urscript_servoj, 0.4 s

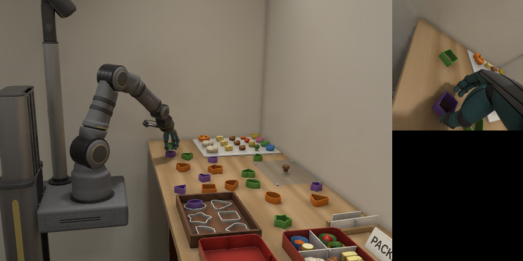R joints -38 18 7 109 4 16 -9, 387 360 37, 0 0 -100, 64 77 0, 44, tips 12 11 105, 18 68 106, 4 68 106. Torso joints 477. Base. Camera 128 -1362 547, 21 95 -24, 98 -21 1
servoj([-0.6715, 0.3205, 0.1290, 1.9031, 0.0701, 0.2808, -0.1587])
rq_move(115)
set_thumb([0.012, 0.011, 0.105])
set_index([0.018, 0.068, 0.106])
set_middle([0.004, 0.068, 0.106])
set_torso([0.477])
set_base([0.000, 0.000, 0.0000])

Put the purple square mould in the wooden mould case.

servoj([-0.6822, 0.3439, 0.1201, 1.9171, 0.0612, 0.2419, -0.1458])
rq_move(119)
set_thumb([0.013, 0.013, 0.105])
set_index([0.018, 0.066, 0.106])
set_middle([0.004, 0.066, 0.106])
set_base([0.000, 0.000, -0.0001])
